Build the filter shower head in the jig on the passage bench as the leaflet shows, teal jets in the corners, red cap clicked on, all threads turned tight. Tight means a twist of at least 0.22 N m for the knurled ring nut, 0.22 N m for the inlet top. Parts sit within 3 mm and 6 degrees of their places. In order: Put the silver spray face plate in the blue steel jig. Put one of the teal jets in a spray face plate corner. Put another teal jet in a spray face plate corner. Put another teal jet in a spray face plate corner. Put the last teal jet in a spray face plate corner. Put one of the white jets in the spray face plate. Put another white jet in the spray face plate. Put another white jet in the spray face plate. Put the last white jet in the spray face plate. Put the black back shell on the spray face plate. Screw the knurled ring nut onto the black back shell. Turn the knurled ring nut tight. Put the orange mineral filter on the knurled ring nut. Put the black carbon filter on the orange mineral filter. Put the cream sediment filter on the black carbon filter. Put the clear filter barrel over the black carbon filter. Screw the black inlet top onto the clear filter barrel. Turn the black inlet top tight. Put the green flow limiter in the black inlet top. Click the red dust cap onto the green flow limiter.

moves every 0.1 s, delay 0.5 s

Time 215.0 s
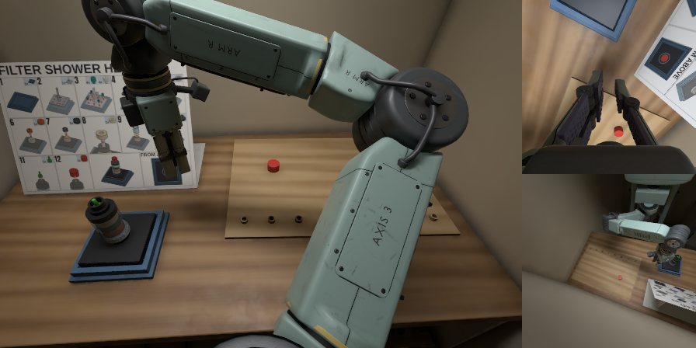C544 R464580341499600500460500592016e548543312 E497543

R546511535500525500500e510504492
R544513533501524499500e508505495
R533518525501518499500
R519523514501509499500
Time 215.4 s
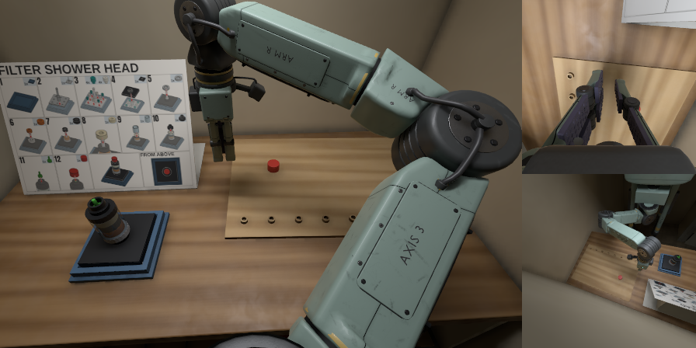C544 R485584357500600500496500600016e557547307 E497543

R508520507
R502514502
R499507500
hold
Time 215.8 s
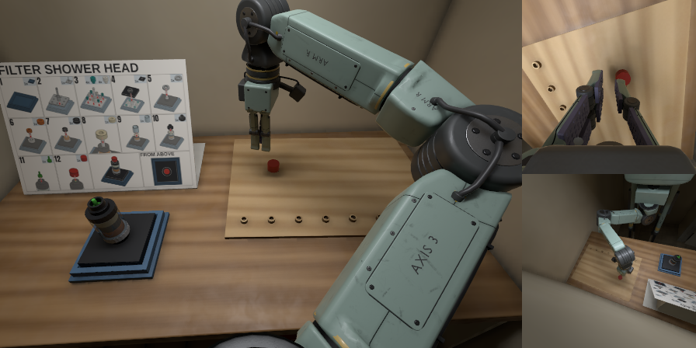C544 R504590372500600499531501595016e561550305 E497543

hold
R500505500500500500527
R500511500
R500515500
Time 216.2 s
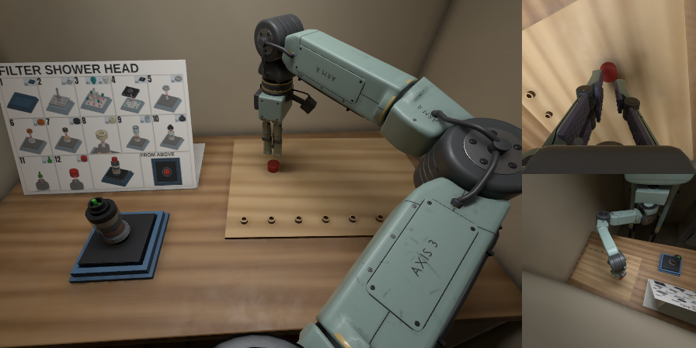C544 R508597374500600500535500594016e563553304 E497543

R500515500
R500515500
R500516500
R500515500
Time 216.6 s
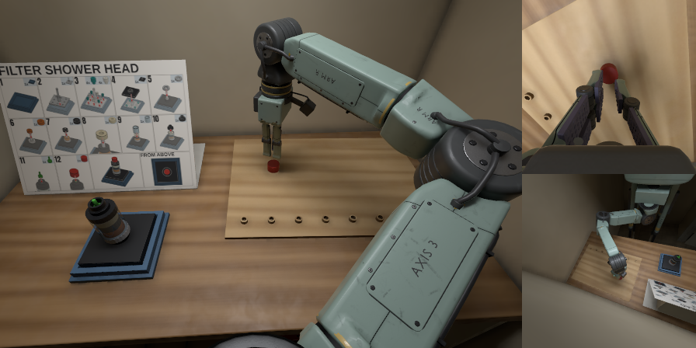C544 R507599374500600500535500594017e563554305 E497543

R500513500
R500508500
hold
hold
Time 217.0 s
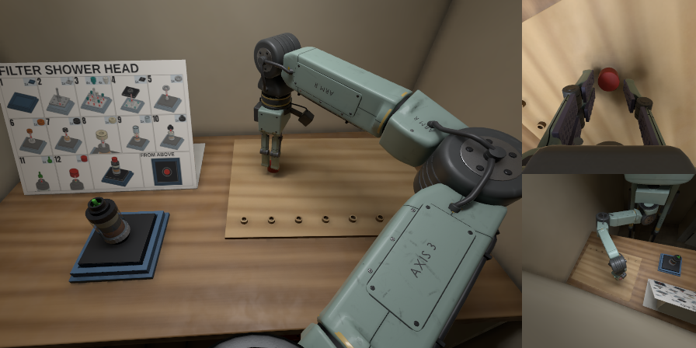C544 R507606374500600500535500594043e564556305 E497543

hold
R500500500500500500478
hold
hold
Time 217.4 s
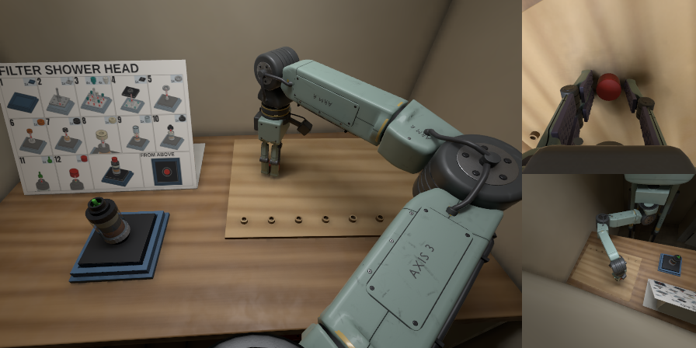C544 R507610374500600500535500594043e564558305 E497543

hold
hold
hold
R500497500
R500491500
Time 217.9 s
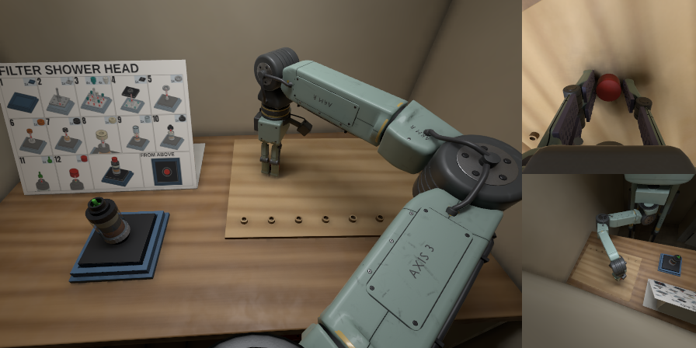C544 R507610374500600500535500594031e565558305 E497543

R497483498500499500500
R492476494500498500500
R482474486500492500500
R467475476500483500500
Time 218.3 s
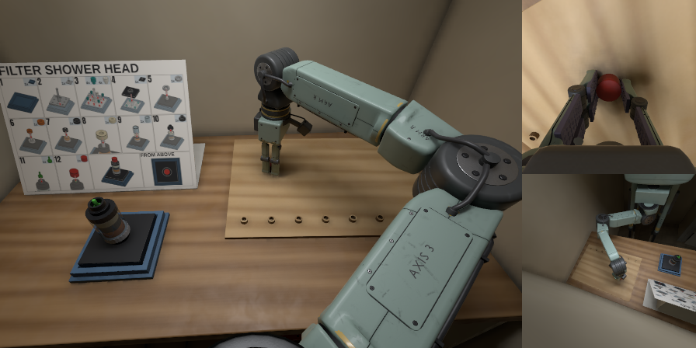C544 R507610374500600500535500594030e564558305 E497543

R458478470499477500500e490493507
R453480467499475500500e487494510
R453482466499476500500e485493511
R453481465499476500500
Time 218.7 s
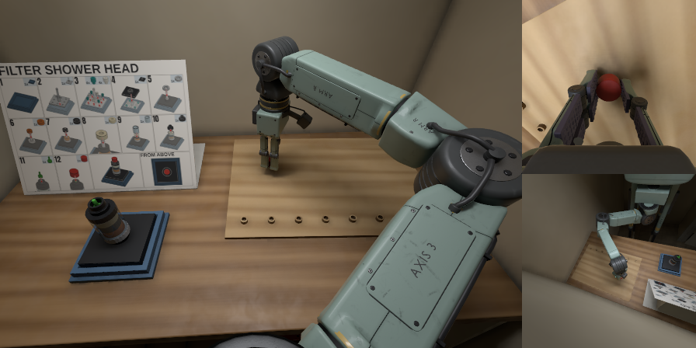C544 R506604373500600500534500594030e564555304 E497543

R451480464499475501500
R451481465499475501500
R452482466499476500500
R452481465500476500500e468491518
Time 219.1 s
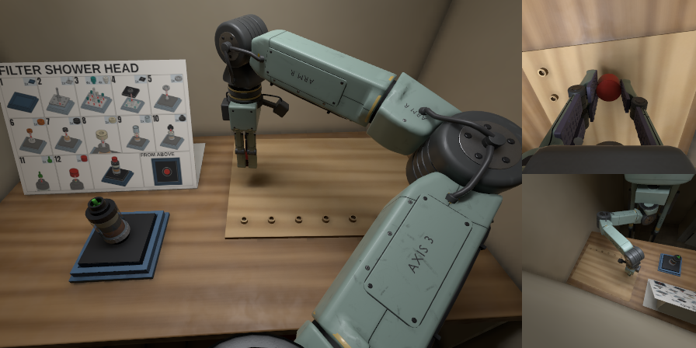C544 R487593359501600501500499600030e558549308 E497543

R453481466500476501500
R453481466499476501500
R453482466499476500500
R455483467500477500500
